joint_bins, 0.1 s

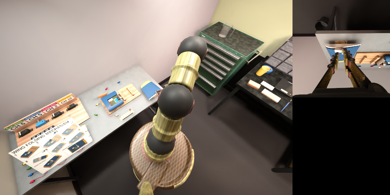R joints 76 21 48 99 -79 -31 20, 292 -458 121, 55 -14 -82, 23 97 0, 17. Torso joints 419. Base. Camera 14 129 1046, 31 -42 -85, -80 -59 0

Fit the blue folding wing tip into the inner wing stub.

127 128 129 127 130 128 127 32 128 128 128 128
